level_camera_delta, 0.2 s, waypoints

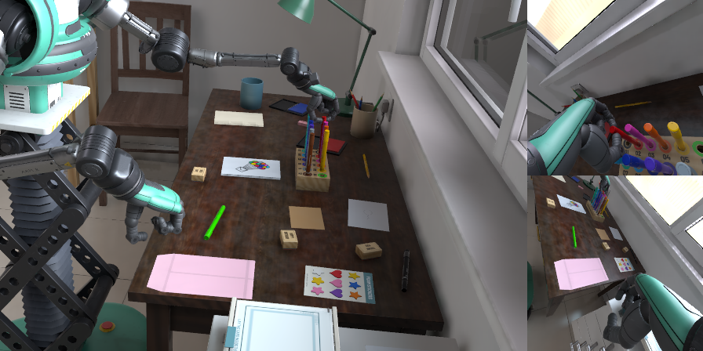R -144 580 888, 0 100 0, 80 0 60, 14, tips 18 26 107, 17 67 108, 7 44 74, -10 40 66, -21 39 60. L 225 631 1642, 9 100 -1, -89 8 -45, 2, tips 18 -34 107, 19 -57 108, 7 -45 63, -10 -43 56, -22 -42 51. Base. Camera 780, 3 44 90, 100 -8 0

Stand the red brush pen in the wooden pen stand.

R500500500500500500501t500500500i500500500m500500500l500500500 L500500500500500500498t500499500i500501500m500501500r500500500l501500500 B500500500
